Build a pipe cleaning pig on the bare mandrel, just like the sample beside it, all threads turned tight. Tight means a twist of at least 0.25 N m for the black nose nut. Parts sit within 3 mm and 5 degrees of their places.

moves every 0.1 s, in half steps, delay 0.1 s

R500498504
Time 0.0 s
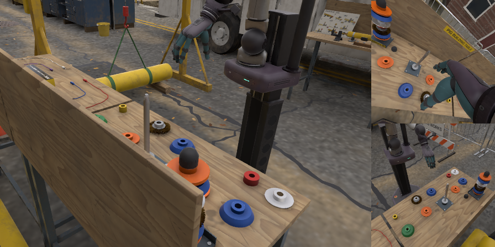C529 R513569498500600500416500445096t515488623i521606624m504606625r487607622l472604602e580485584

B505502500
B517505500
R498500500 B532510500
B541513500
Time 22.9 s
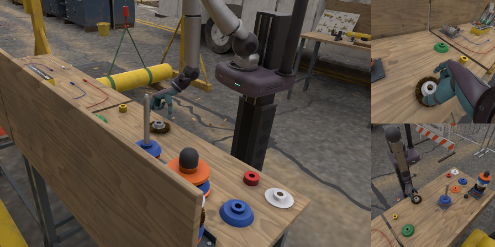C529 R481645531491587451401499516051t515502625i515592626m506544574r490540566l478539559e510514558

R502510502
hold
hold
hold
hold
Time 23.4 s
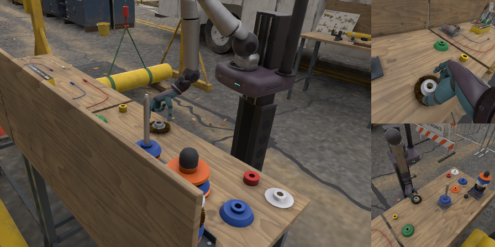C529 R481647532491587451401499516051t515502625i515592626m506544574r490540566l478539559e508517557

hold
R502500500
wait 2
R500520498498500500500t500511500i500490500
R500540496
R500542496498500498500t500510500i500490500
R500530498t500509500i500489500
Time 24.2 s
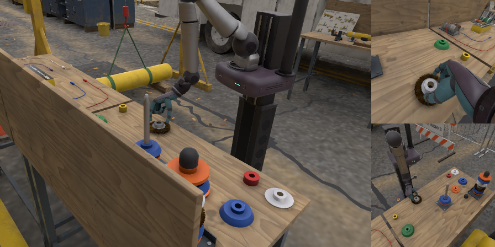C529 R481651531492586451401500516037t515511625i515583626m506544574r490540566l478539559e506520557

Rt500509500i500488500
Rt500509500i500489500
Ri500497500
Rt500507498i501488497m500500499r500500499l501500499
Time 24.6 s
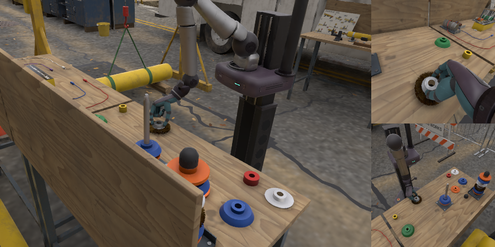C529 R481653531492586450401500516025t515518625i515574626m506544573r490540565l479539559e503524556

Rt501518495i503477493m500500497r500500497l501500497
Rt502526492i504469490
Rm500500497r500500497l501500497
R502498502m500500497r500500497l500500498
R502486500m500500497r500500497l500500498
R500468496m500500497r500500497l500500498
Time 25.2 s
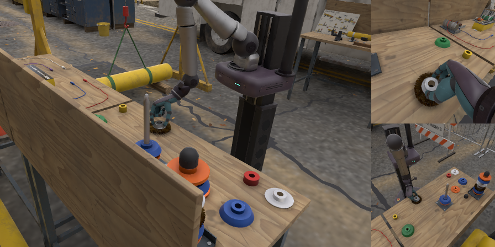C529 R481653531492586450401500516026t515517624i514572626m506544570r490540562l479539556e503524556

R497434484500498500500
R495404470500496500500m500500497r500501497l500501498
R494380452500492500500
R493370438500488500500m500500497l500501498
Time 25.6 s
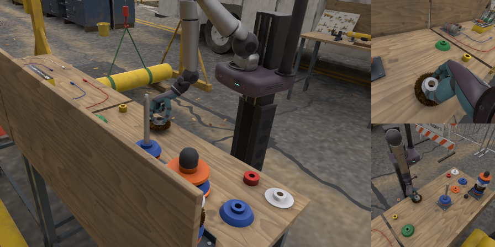C529 R480646529492587450401500516026t515517624i514572626m506544567r490540559l479540553e509516557

R491366428500486500500m500501498r499501499
R489366423500486500500
R487366421500486500500
R488366417498486500500m500500499r500501499l500501499
